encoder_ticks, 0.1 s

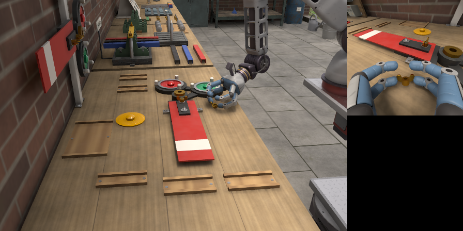R joints 21 48 140 131 70 -96, 788 -6 33, 78 46 -42, 50 -86 -1, 20, tips 18 -21 129, 18 16 128, -18 25 131, -18 -24 130. Torso joints 404. Base. Camera 1018 1017 522, -7 -88 -47, -100 9 -1
2292,2594,3637,3534,2841,955,20,18,-21,129,18,16,128,-18,25,131,-18,-24,130,404,0,0,2048

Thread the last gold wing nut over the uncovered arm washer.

2292,2592,3638,3534,2841,956,24,18,-23,130,18,19,129,-18,20,129,-18,-19,128,404,0,0,2048
